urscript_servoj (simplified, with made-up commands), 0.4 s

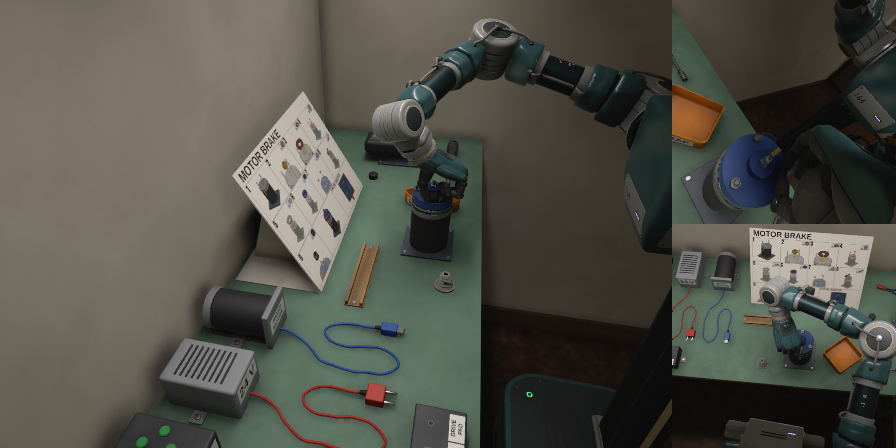R joints 107 15 -106 85 131 -108 -138, 444 -11 141, 1 0 -100, -90 -43 -1, 2, tips 18 35 106, 18 59 107, 6 43 73, -10 40 65, -21 39 59. Torso joints 615. Base. Camera 422 813 682, 23 -77 -59, -96 -26 -4
servoj([1.8632, 0.2565, -1.8530, 1.4769, 2.2921, -1.8882, -2.4024])
rq_move(251)
set_thumb([0.018, 0.035, 0.106])
set_index([0.018, 0.059, 0.107])
set_middle([0.006, 0.043, 0.073])
set_ring([-0.010, 0.040, 0.065])
set_little([-0.021, 0.039, 0.059])
set_torso([0.615])
set_base([0.000, 0.000, 0.0000])

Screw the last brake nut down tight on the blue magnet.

servoj([1.9118, 0.1941, -1.8529, 1.6384, 2.0005, -1.9810, -2.9627])
set_thumb([0.018, 0.033, 0.107])
set_index([0.018, 0.055, 0.108])
set_middle([0.006, 0.043, 0.074])
set_ring([-0.010, 0.040, 0.066])
set_little([-0.021, 0.039, 0.060])
set_torso([0.614])
set_base([0.000, 0.000, -0.0003])
